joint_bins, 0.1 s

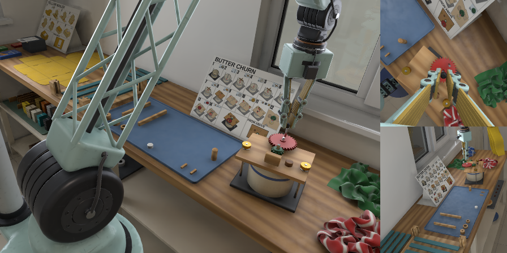R joints 9 29 108 0 43 -54, 725 -110 232, 0 0 -100, 70 -71 0, 16. Torso joints 167. Base. Camera -148 -395 716, 67 53 -53, 65 -76 7

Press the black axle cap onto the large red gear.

128 129 130 128 125 128 0 128 128 128 128
